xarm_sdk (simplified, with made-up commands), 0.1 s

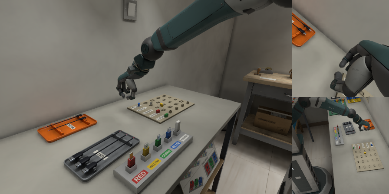R 20 -682 86, 0 0 -100, -8 -100 0, 6, tips 18 31 107, 18 62 108, 7 43 74. Base. Camera 457 -233 328, -73 -58 -35, -64 77 5
arm.set_servo_cartesian([20.3, -681.8, 85.9, 180.0, 0.0, -4.6])
arm.set_gripper_position(56)
arm.move_thumb(17.7, 31.4, 106.6)
arm.move_index(17.8, 62.3, 108.0)
arm.move_middle(6.5, 43.1, 73.6)
base.move(0.0, 0.0, 0.0)

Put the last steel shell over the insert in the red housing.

arm.set_servo_cartesian([20.5, -681.8, 85.9, 180.0, 0.0, -4.6])
arm.move_thumb(17.7, 31.2, 106.6)
arm.move_index(17.4, 62.1, 107.9)
arm.move_middle(6.5, 43.3, 73.4)
base.move(-56.9, 0.3, -0.6)
